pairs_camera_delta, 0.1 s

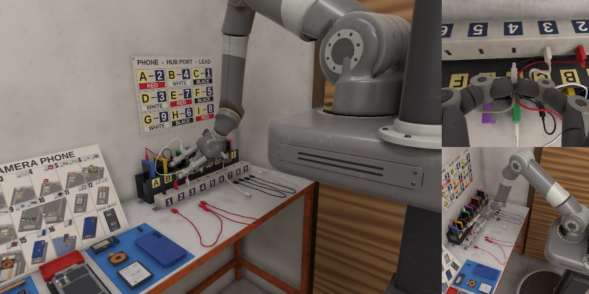R -83 79 1109, -41 69 60, -73 14 -67, 1, tips 0 -15 157, 30 126 155, 0 9 160, -30 126 155. Base. Camera 1267, -4 -96 -27

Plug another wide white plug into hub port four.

position x=-11 y=+13 z=+14 rotation rx=-0.1 ry=-0.2 rz=+0.0 grip=-1 thumb thumb_x=+0 thumb_y=+13 thumb_z=-7 index index_x=+0 index_y=+0 index_z=+0 middle middle_x=+0 middle_y=-22 middle_z=-14 ring ring_x=+0 ring_y=+0 ring_z=+0 | base forward=+0 left=+0 turn_left=+0.0
